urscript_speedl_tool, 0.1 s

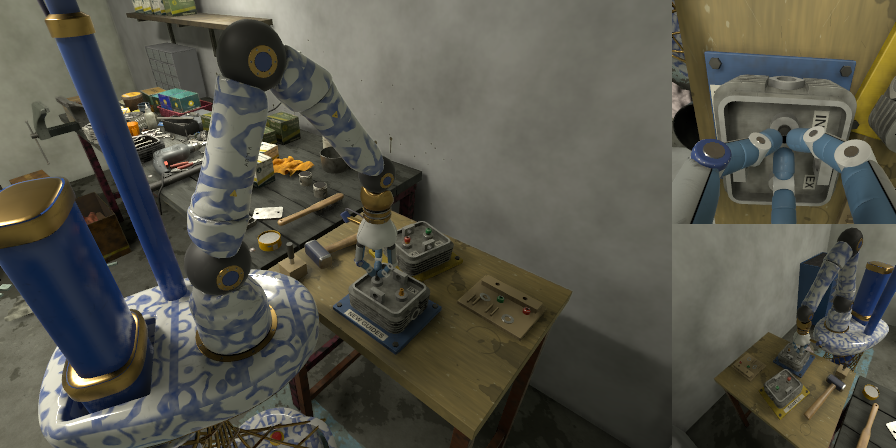R 67 604 685, 1 100 0, 95 -1 31, 6, tips 0 -11 146, 10 6 147, -9 5 147. Base. Camera 708, -3 56 82, 100 5 0

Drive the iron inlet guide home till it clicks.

speedl(in_tool([0.000, 0.000, 0.000, 0.00, 0.00, 0.00]), a=5)
rq_move(255)
set_thumb([0.000, 0.009, 0.000])
set_index([0.000, 0.000, 0.000])
set_middle([0.000, 0.000, 0.000])
set_base([0.000, 0.000, 0.00])
